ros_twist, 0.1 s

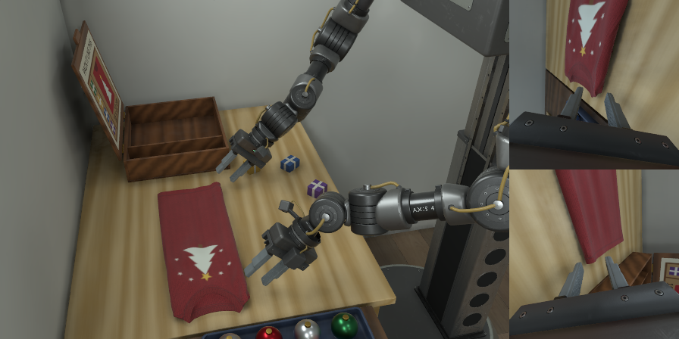R 570 -173 819, 70 0 -71, 71 0 70, 41. L 562 207 820, 70 0 -71, -71 0 -70, 41. Base. Camera 696 912 1610, -15 -80 -58, -98 20 -2

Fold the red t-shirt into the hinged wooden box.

right_twist: {linear: {x: -0.065, y: -0.002, z: 0.115}, angular: {x: 0.00, y: 0.00, z: 0.00}}
right_gripper: {position: 0.046}
left_twist: {linear: {x: -0.067, y: -0.002, z: 0.114}, angular: {x: 0.00, y: 0.00, z: 0.00}}
left_gripper: {position: 0.046}
cmd_vel: {linear: {x: 0.000, y: 0.000}, angular: {z: 0.00}}
